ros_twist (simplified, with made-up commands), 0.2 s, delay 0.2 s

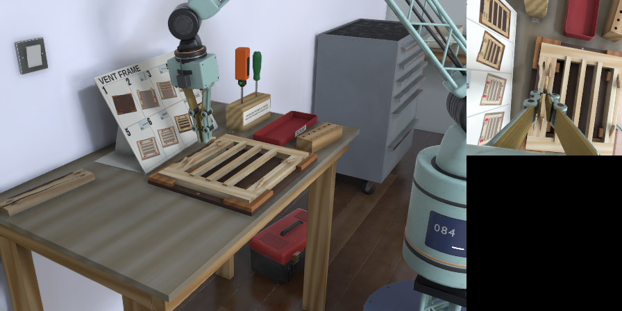R 355 -693 90, -12 6 -99, -1 100 6, 7. Camera 1458 133 627, -77 -50 -40, -54 84 -1

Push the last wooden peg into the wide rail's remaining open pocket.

twist: {linear: {x: -0.049, y: -0.003, z: -0.034}, angular: {x: -0.01, y: -0.01, z: -0.01}}
gripper: {position: 0.000}
